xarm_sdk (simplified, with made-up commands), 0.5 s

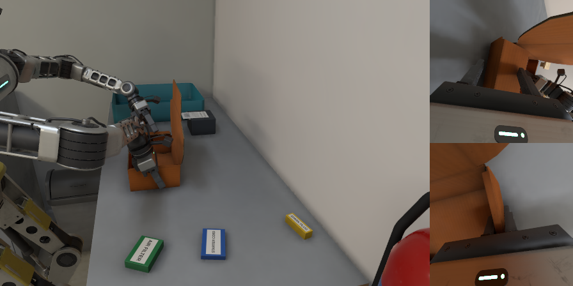R 492 -36 20, 37 1 -93, -2 -100 -2, 13. L 496 226 77, 39 -66 -64, -1 -70 71, 73. Base. Camera 439 -877 562, 24 87 -43, 97 -25 3
right.set_servo_cartesian([492.4, -36.2, 19.9, -178.9, -21.8, -1.7])
right.set_gripper_position(101)
left.set_servo_cartesian([496.0, 226.1, 77.2, 132.1, -16.3, 16.7])
left.set_gripper_position(560)
base.move(0.0, 0.0, 0.0)

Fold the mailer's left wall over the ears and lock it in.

right.set_servo_cartesian([492.2, -36.2, 7.8, -178.8, -22.8, -1.6])
right.set_gripper_position(98)
left.set_servo_cartesian([498.6, 191.6, 77.9, 146.3, -20.2, 11.8])
left.set_gripper_position(346)
base.move(-0.1, 0.0, 0.0)
